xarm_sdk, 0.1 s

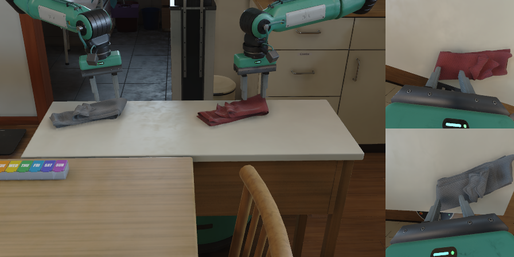R 481 -270 853, -2 8 -100, 17 -98 -8, 46. L 481 154 853, 0 4 -100, 17 -99 -4, 46. Base. Camera 1650 -73 1377, -88 4 -48, 4 100 1
right.set_servo_cartesian([480.5, -270.1, 853.2, -175.4, 0.1, 9.6])
right.set_gripper_position(358)
left.set_servo_cartesian([481.2, 154.2, 852.5, -177.8, -0.5, 9.5])
left.set_gripper_position(356)
base.move(0.0, 0.0, 0.0)

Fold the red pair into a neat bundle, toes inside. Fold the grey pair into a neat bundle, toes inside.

right.set_servo_cartesian([473.3, -247.9, 848.7, -182.3, 0.1, 10.1])
right.set_gripper_position(377)
left.set_servo_cartesian([474.2, 175.3, 846.6, -182.7, -0.2, 9.7])
left.set_gripper_position(375)
base.move(0.0, -0.1, 0.0)
